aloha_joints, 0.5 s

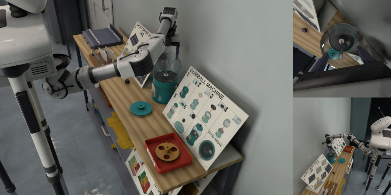R joints 31 106 -82 77 -76 102 -7, 812 90 269, 0 -1 -100, 82 -57 1, 89. Torso joints 679. Camera 197 -964 909, 34 72 -60, 91 -42 0
[0.541, 1.850, -1.428, 1.342, -1.333, 1.775, -0.121, 0.81, 0.679]

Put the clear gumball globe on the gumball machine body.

[0.543, 1.836, -1.439, 1.352, -1.342, 1.761, -0.117, 0.86, 0.679]
